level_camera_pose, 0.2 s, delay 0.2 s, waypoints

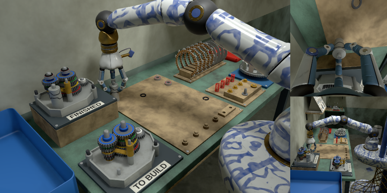R -136 469 863, 0 100 1, 11 1 -99, 31, tips 0 -22 147, 22 12 147, -20 12 147. Base. Camera 528, -1 51 86, 100 3 0
R466617466500600501511501401031t500500500i500500500m500500500 B500500500

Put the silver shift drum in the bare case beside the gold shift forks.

R466617466500600501511501401013t500516492i481490490m519489490 B500499500
